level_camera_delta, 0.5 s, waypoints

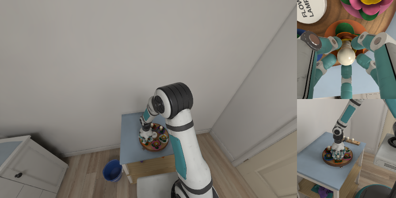R -17 799 443, 0 100 0, -81 0 -59, 34, tips 0 -25 147, 24 -7 147, 14 20 146, -15 20 146, -24 -7 147. Base. Camera 873, 0 63 77, 100 0 0

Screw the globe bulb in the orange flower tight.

R500500501500490500491t500505500i495501500m497496500r503497500l505501500 B500500500
